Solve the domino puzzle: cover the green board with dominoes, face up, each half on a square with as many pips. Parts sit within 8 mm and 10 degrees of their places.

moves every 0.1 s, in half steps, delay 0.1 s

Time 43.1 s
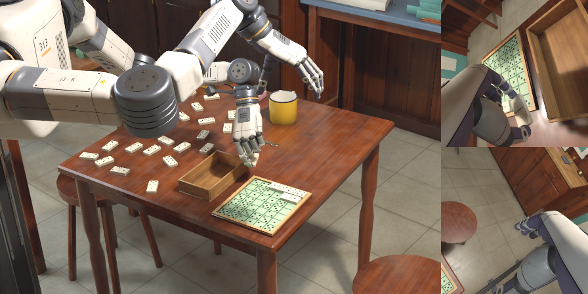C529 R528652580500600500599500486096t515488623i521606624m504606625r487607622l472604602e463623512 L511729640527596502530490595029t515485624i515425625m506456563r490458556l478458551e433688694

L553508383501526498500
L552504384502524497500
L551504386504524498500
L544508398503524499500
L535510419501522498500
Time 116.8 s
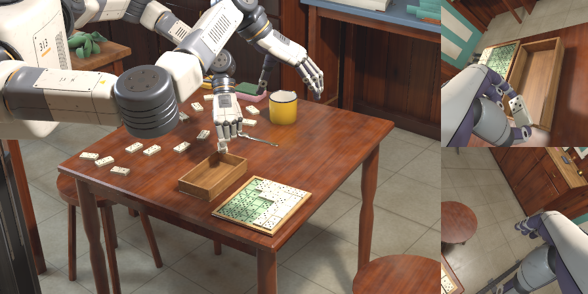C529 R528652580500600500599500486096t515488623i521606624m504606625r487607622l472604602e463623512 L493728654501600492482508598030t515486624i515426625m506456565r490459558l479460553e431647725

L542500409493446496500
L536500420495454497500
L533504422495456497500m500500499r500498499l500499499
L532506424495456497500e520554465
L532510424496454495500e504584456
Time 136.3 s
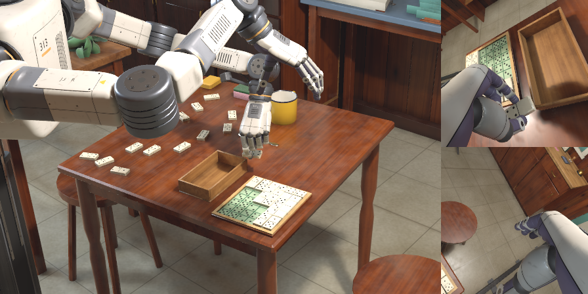C529 R528652580500600500599500486096t515488623i521606624m504606625r487607622l472604602e463623512 L510728649506599513538486592010t515470624i515435625m507455563r490457556l478458551e450668702

L499502444504568498500
L499508444504568498500t500490498i502512497e545496441
L498512446504568498500e541494440
L498510446502566497500
L499506444502568497500
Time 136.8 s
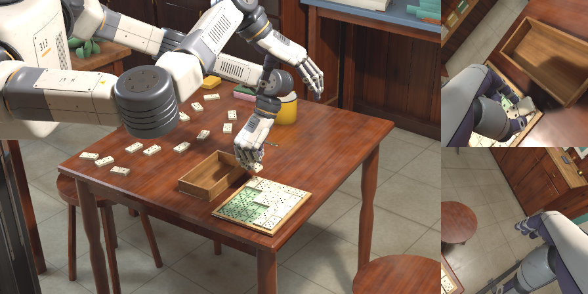C529 R528652580500600500599500486096t515488623i521606624m504606625r487607622l472604602e463623512 L510729635515598510582482554010t514471624i515436625m507455563r490457556l478458551e461668687

L499504444502568497500
L498502443500568496500
L499502444500568496500
L498502446499568497500
L499502444499568497500
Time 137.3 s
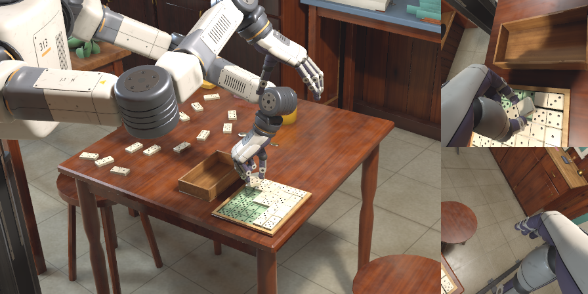C529 R528652580500600500599500486096t515488623i521606624m504606625r487607622l472604602e463623512 L510730621521598500598479499010t514471624i515436625m507455562r490457556l478458551e468666672

L501502445499562497500
L502504444499556497500
L499508444499542497500
L498510446499528497500e511490453
L499516458499516497500e510488462
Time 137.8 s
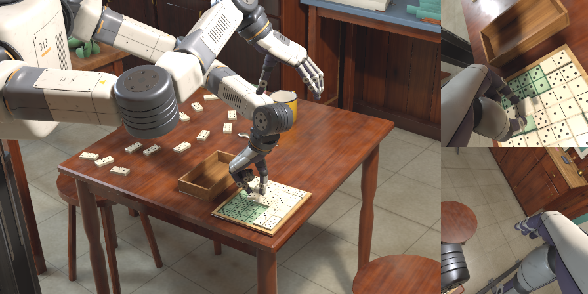C529 R528652580500600500599500486096t515488623i521606624m504606625r487607622l472604602e463623512 L510731607520597488585476452010t514471624i515436625m507455562r490457556l478458551e472665659

L501520478e507490476
L500516496500502500500e503496490
L499508502
Lt502488497i502510497
L500500500
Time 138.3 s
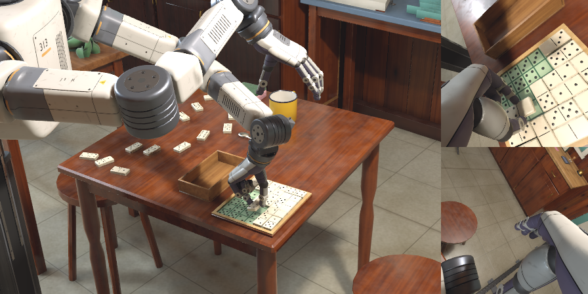C529 R528652580500600500599500486096t515488623i521606624m504606625r487607622l472604602e463623512 L510735601520597487580476446010t514471624i515436625m507455562r490457556l478458551e473663653

hold
L501502498
L500510500499496502500
L500518500501492503500
L500520500501492503500
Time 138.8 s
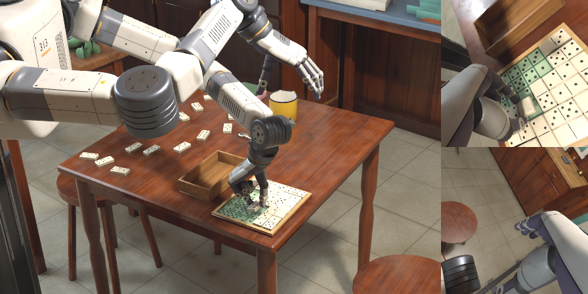C529 R528652580500600500599500486096t515488623i521606624m504606625r487607622l472604602e463623512 L510736601520597487582476447010t514471624i516436625m507455563r490457556l478458551e473664652

L501514498
L502506501
L504502505t501491498i500508498
L503500506t500497499i500503499
L504500505t500501500i500499500
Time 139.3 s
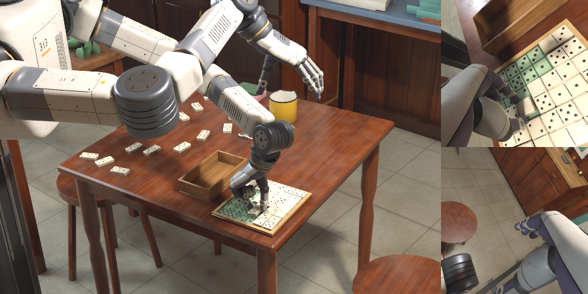C529 R528652580500600500599500486096t515488623i521606624m504606625r487607622l472604602e463623512 L510738601519597487583477449010t514471624i515435625m507455562r490457556l478458551e472664652

Lt500503500i501497500
Lt501504500i501497500
Lt500503500
Li500498500
hold
